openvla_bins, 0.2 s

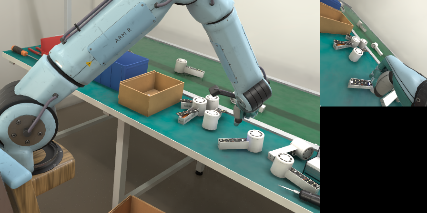R 248 53 1183, -5 77 63, 26 -60 76, 0, tips 21 44 80, 18 46 124, 6 44 74, -10 40 66, -22 39 60. Camera 628, 11 -90 -43

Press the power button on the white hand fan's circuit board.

128 128 128 128 128 128 0 128 128 128 128 128 128 128 128 128 128 128 128 128 128 128
